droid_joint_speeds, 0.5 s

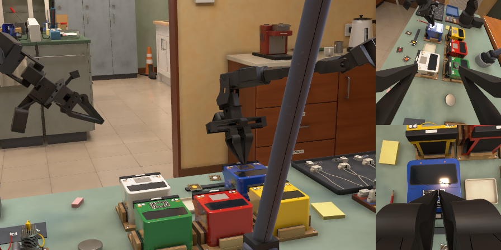R joints 38 32 70 16 97 39, 375 -159 102, -42 2 -91, 5 100 0, 1. L joints 20 -5 104 50 73 102, 351 202 250, -8 -75 -66, -99 0 13, 66. Camera -676 387 494, 91 -35 -25, -36 -93 -2

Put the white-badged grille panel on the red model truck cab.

[-0.08, 0.12, -0.35, -0.02, 0.25, -0.04, 0.98, 0.00, 0.00, 0.00, 0.00, 0.00, 0.00, 0.00]
